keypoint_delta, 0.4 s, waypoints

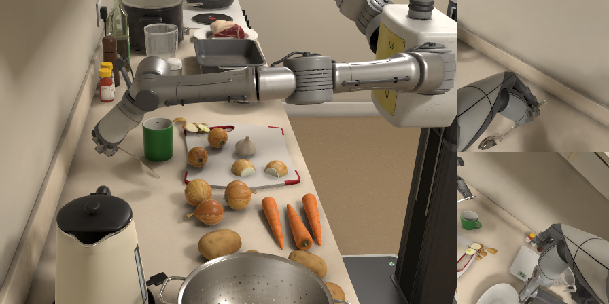R -8 392 1775, 0 100 0, -100 0 -7, 104, tips 9 -10 133, 25 112 135, 7 113 135, -11 113 131. L -273 652 1308, -21 74 64, 61 -41 68, 0, tips 17 -43 133, 23 -57 135, 6 -55 135, -11 -52 131. Camera 754, 1 46 89, 100 -3 0

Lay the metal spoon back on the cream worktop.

R500500500500500500500500500 L500511500503498503498502497t493487496i501506498m500504498r500501500
